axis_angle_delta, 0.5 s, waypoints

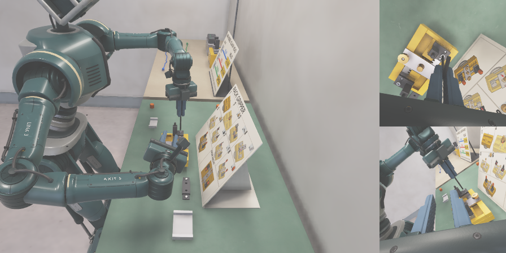R 400 -261 233, 6 100 -3, 93 -6 -37, 24. L 430 -4 176, 1 1 -100, 92 40 1, 4. Base. Camera 435 -957 705, 3 85 -53, 100 -1 5

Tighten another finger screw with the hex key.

right position: 0.0 0.1 0.1; rotation: -0.78 0.50 0.37 0.7
left position: -1.0 -3.0 5.0; rotation: -0.01 -0.03 1.00 9.5; gripper: 0.0
